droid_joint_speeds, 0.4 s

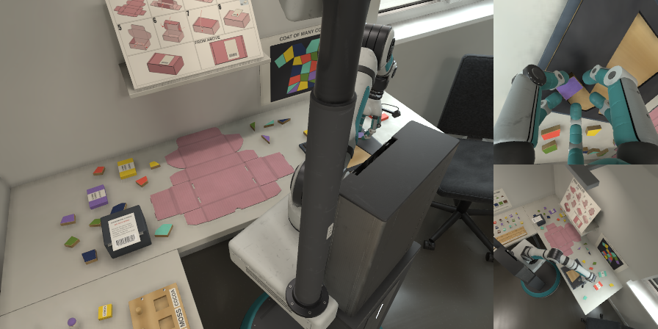R joints 72 45 84 6 65 -125, 254 -526 839, 3 25 -97, 66 72 21, 43, tips 0 -29 147, 28 -9 147, 17 24 147, -17 24 147, -28 -9 146. Torso joints 619. Base. Camera -251 485 1688, 56 -47 -68, -69 -72 -6

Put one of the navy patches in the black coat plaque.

[0.01, 0.03, -0.04, 0.00, 0.02, 0.00, 0.73, 0.000, 0.000, 0.000, 0.000, 0.000, 0.000, 0.000, 0.000, 0.000, 0.000, 0.000, 0.000, 0.000, 0.000, 0.000, 0.000, 0.000, 0.000, 0.000]
